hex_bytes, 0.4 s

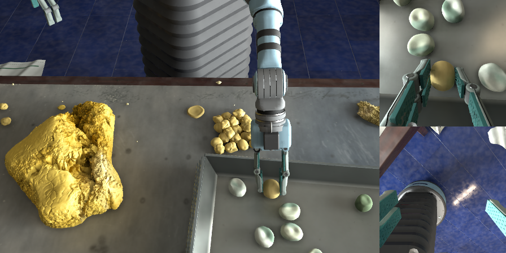R -496 684 1103, 0 100 0, -66 0 75, 120. L 151 757 489, 4 86 -51, -99 10 9, 36. Camera 1584, -3 75 66, 100 4 0

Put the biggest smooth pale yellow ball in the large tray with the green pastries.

8008008008008008000007FF80280B800800800925
